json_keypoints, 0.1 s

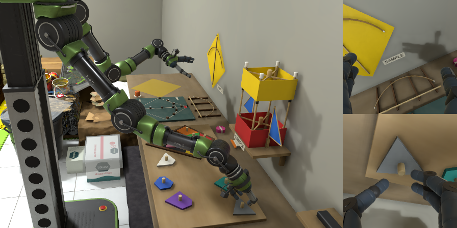R 714 -529 73, 36 21 -91, -50 86 0, 34, tips 0 -26 145, 12 25 147, -12 25 147. L 708 375 284, 92 -17 -35, -30 -88 -36, 126, tips 0 75 145, 12 -74 147, -12 -74 147. Base. Camera 264 -1363 866, 17 88 -45, 98 -18 3
{"right": {"points": [671.2, -554.0, 181.8, 727.7, -552.1, 72.6, 700.8, -505.7, 72.7], "thumb": [0.0, -25.6, 145.1], "index": [11.5, 25.1, 146.5], "middle": [-11.5, 25.2, 146.7]}, "left": {"points": [597.1, 395.3, 325.0, 686.2, 310.4, 257.2, 729.5, 439.6, 309.9], "thumb": [0.0, 75.2, 145.4], "index": [11.5, -74.1, 146.5], "middle": [-11.5, -74.1, 146.5]}, "base": [0.0, 0.0, 0.000]}

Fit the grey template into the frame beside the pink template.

{"right": {"points": [671.9, -554.1, 181.4, 728.3, -552.1, 72.1, 701.3, -505.6, 72.3], "thumb": [0.0, -25.4, 145.1], "index": [11.5, 25.0, 146.5], "middle": [-11.5, 26.1, 146.7]}, "left": {"points": [597.4, 395.0, 324.9, 686.5, 310.1, 257.1, 729.8, 439.4, 309.8]}, "base": [-0.2, -0.1, 0.000]}
